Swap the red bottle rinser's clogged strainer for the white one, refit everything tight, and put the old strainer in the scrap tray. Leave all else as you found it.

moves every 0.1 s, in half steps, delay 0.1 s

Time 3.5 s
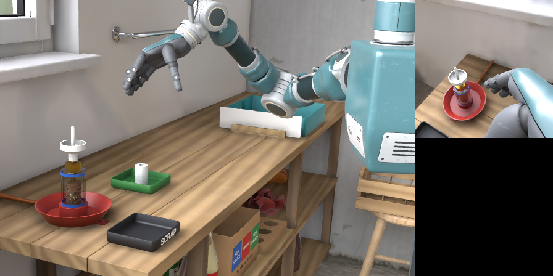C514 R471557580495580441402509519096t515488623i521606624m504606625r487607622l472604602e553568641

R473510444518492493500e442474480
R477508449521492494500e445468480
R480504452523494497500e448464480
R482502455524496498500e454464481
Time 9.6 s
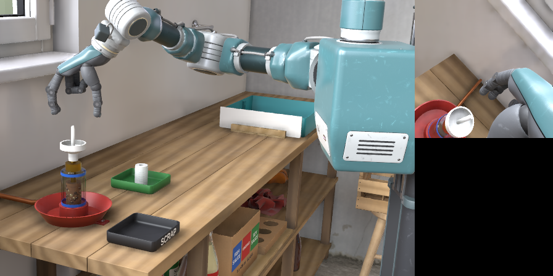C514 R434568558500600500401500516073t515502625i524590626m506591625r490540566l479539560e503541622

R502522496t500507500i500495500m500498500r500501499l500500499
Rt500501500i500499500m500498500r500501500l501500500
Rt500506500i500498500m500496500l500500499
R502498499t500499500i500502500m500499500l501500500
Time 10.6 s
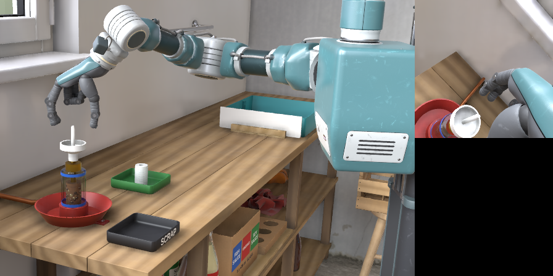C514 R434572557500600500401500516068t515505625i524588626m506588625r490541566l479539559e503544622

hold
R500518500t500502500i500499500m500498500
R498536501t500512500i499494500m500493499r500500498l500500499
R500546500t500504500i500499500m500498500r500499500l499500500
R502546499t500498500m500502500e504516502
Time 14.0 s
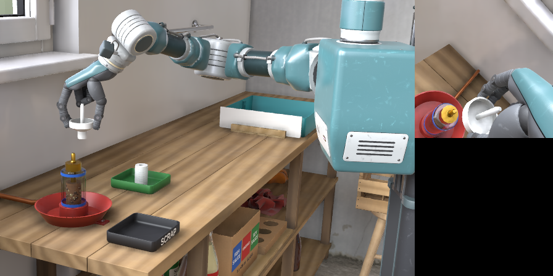C514 R438574565500600500403500523045t515517624i524577625m506577625r490543556l478542551e509545627

R559530576500526500500t502531492i498484497
R549556561502526499500t502530492i498485497m500484495
R536576545502526499500t502529493m500485496
R521592526502526499500
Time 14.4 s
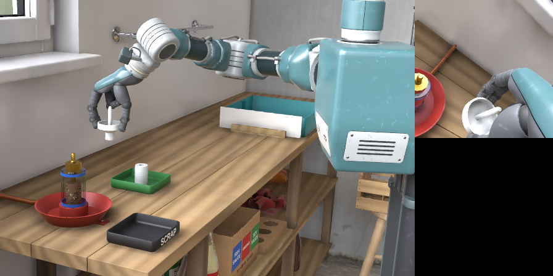C514 R450581581499600500409500541046t515516624i524577625m506577625r490543556l478542551e522547638

R513598516500526500500e506530498
R507602505500528500500t502528493i498486497
R503598500500528500500
R503584497502526499500
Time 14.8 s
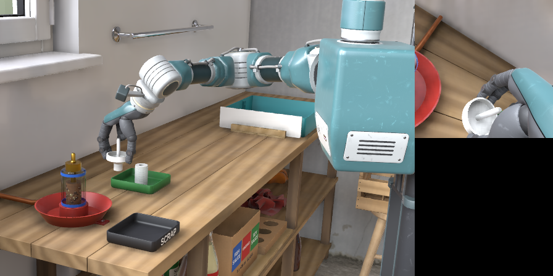C514 R453601585500600500419500558046t515516624i524577625m506577625r490543556l478542551e524554638

R503564497501524502500i498486498
R503542497501520502500
R502528499500516500500t502521496i498490498m500489497
R502514499500512500500t500507499i499496499m500496499
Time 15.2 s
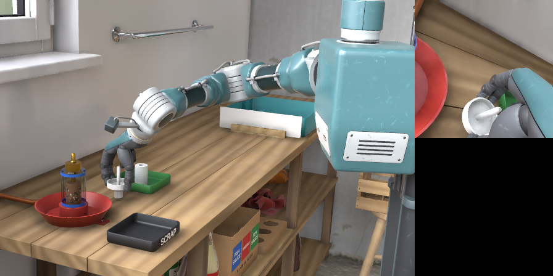C514 R453616585500600500430500571046t515516624i524577625m506577625r490543556l478542551e521561634

R502504499500508500500t500499500i500501500m500501500
R502500499500506500500t500499500
R500500497500506500500t500499500i500502500m500502500
R502500499500506500500t500498500i500502500m500502500
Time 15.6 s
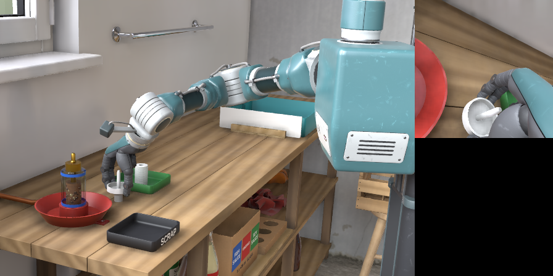C514 R453618585500600500435500576050t515514624i524578625m506579625r490543556l478542551e519562633

R502498499500506500500t500494500i500506500m500506500r500499501l500499501
Rt500491500i500509500m500509500r500499502l500500503
Rt500494500i499507500m500506500r500498506l500499504
Rr500499504l501497504
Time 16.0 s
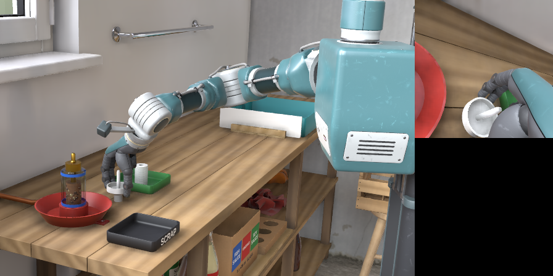C514 R453618585500600500438500579061t515508624i524584625m506584625r490542557l478541552e519563632

Rr500498506l501498505
R503494497501502502500r500499505
R503470497500512500500t500501500e489486496
R502442496500522500500l500500502
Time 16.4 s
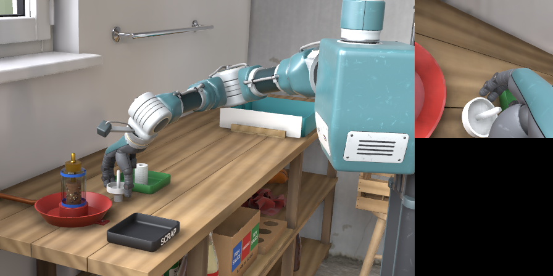C514 R453617585500600500439500579067t515505624i524587625m506587625r490540564l479539558e519563632

R499416496500530500500r500500501
R501400494500534500500e466456484
R497398490500534500500e458422480
R492402483500534500500t500501500i500499500m500499500e457384478
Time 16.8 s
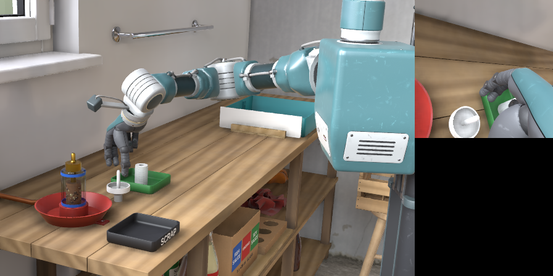C514 R453602585500600500455500589066t515506624i523587625m506587625r490540566l478539560e513557630

R479412468500534500500t500507500i500493500m500493500e451374458
R467418449500536500500t500502500i500498500m500496500e446384436
R454444430500538500500t501518499i500492500m500492499r500500499l501500499e437410409
R444474417500538500500t500502500i500497500m500498500r499500500l501500500e436444392
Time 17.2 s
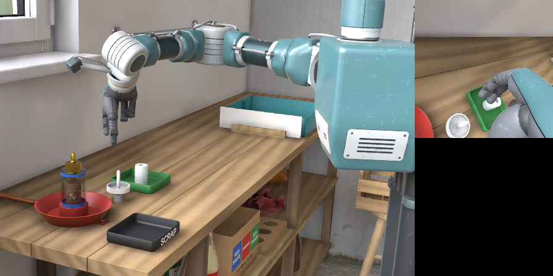C514 R448583579500600500479500598057t515510624i523583625m506583625r490540566l478539560e503533621

R441498411500536500500t500504500i500495500m500495500r500500501e440464381
R444514414498536501500t500507499i500495500m500495500r500501500e447470373
R460536437498536501500t502529493i499486498m500486497r500500497l500500498e463488396
R481560469498536501500t501500500i500499500m500499500r500500499l499500500e476504429
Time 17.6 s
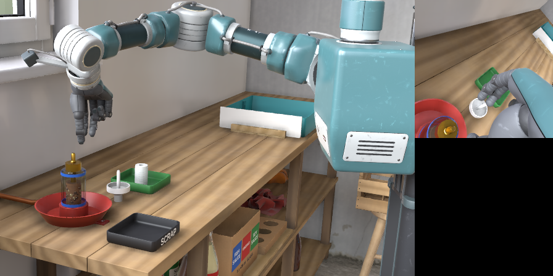C514 R436582561501600501507499600045t515517624i523578625m506577625r490540566l479539560e490523596

R495568494498530501500t500491501m500503501r500500501l500500501e485516458
R500552500500524503500t499490503i501502501m500502502r500500502l500500501e490518475
R503530500500516500500t499501501i500492500m500492501
R503512497500510500500t500510500i500488500m500488500
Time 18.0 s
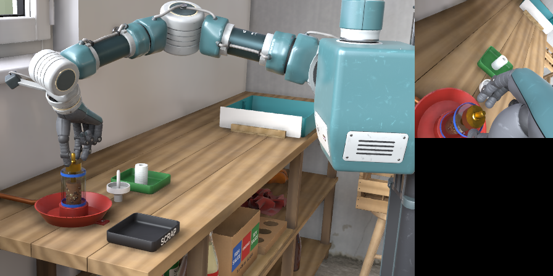C514 R433594558500600500529500596040t515520624i524576625m506575625r490540566l478539560e486524585

Rt500509498i500496499m500496498r500500499
R503498497t502526492i499489497m500491495r500500497l501500498
R503498497500500500500t505542480i497479492m499482490
Rt505542479i497477492m499481491r500500497l501500497
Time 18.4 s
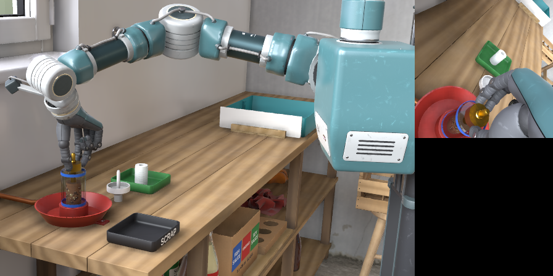C514 R434596557500600500534500594026t515527624i524569625m506567624r490540565l479539559e486526584

Rt504535485i497479493m500484494r500500497
Rt505536484i497478493l501500497
R503498500500494500500t505534485i497479493r500500497
R502498499500472500500t505535484l500500498
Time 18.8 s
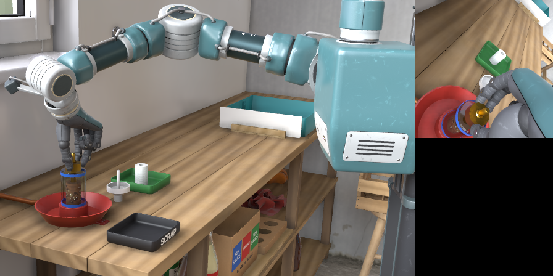C514 R434596557500600500534500594024t515529624i524569625m506566624r490540561l479539556e486526584

R502500499500446500500r500501497l500500498
R502498499501422502500t505537483i497478493m499484493l500500498e516472539
R500498500501406502500r500501498l500501498
R499498498500398500500r500501498
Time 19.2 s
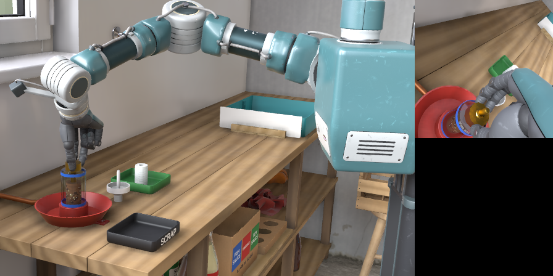C514 R434596558500600500499500600024t515529624i524569625m506566624r490541558l479539553e488522590

R499498498502398499500l500501499e534476568
R499498498502398499500t507536484r499501499l500501499
R499498498500398500500t508540480i497476491m500482492r499501499e545492579
R499498498500398500500t509544476i496474490m500479491l500501499
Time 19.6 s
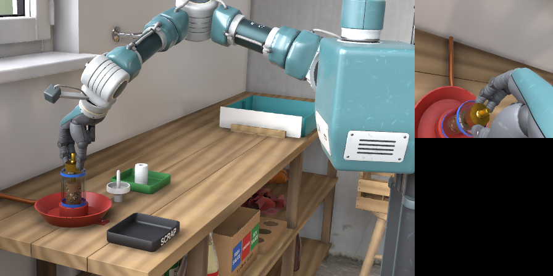C514 R434596558501600501432500573023t513529624i524569625m505566624r490542557l478541552e495517604

R497498497501398502500t510546474i496473489m500479490r500501499e549506574
R497500497500398500500t510545476
R497500497500402500500t510544476i496474490m502482491
R498500494500414500500t509542479i495476491m502484493e530512537
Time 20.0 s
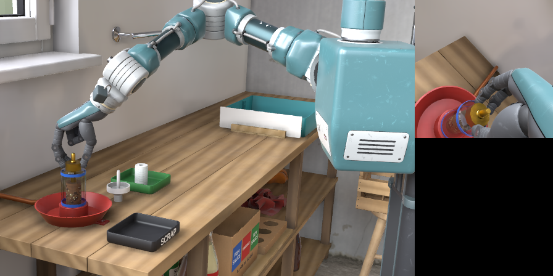C514 R434596559500600501400500508022t513529624i525568625m503564624r490543556l478542551e505518620

R499500493500426500500t509538481i495477492m502486494
R501500492500432500500t507536484i497479493m501488495
R501502492499436498500t507534485i497480493m501489495e508538519
R501502492499436498500t506533486e503566520
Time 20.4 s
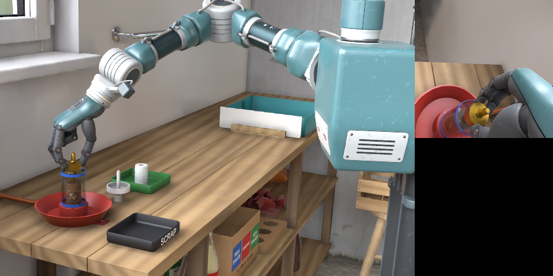C514 R433595559499600501412500452023t515529624i524569625m505564624r490543556l478542551e510520626

R502502490499434498500t506532487i496481494m500490496e496588514
R504504492500428497500e488596502
R504504492499420496500t506533486
R505506491501410494500t505535485i497479493m501490496
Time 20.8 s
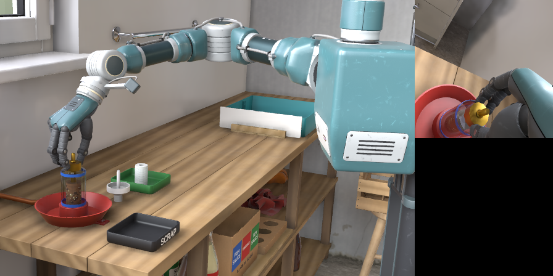C514 R432595559498600501445500417023t516528624i524569625m505564624r490543556l478542551e510535628

R507506489501402494500t504538482i497477492m501488495e450556440
R510506490501398494500t504540480i497475491m501487494e443542425
R511506491501398494500t504541479e436516411
R511504491501408494500t505542479m501486494e442500408
